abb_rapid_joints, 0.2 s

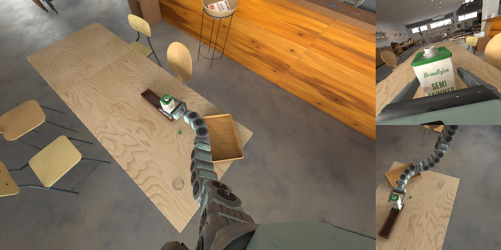R joints 66 7 -9 14 62 -19 87, 702 -323 155, 97 3 -25, 3 -100 0, 110. Torso joints 363. Base. Camera 258 -44 947, 26 -30 -92, -75 -66 0
MoveAbsJ [65.7,6.6,-9.2,14.5,62.0,-18.8,86.8], vmax, fine, tool0;
g_MoveTo 109.9;
Set_torso [363.5];
Set_base [0.0,0.0,0.0];

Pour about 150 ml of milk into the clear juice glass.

MoveAbsJ [65.3,6.9,-9.4,14.1,61.7,-18.3,86.6], vmax, fine, tool0;
Set_base [0.0,0.2,0.0];
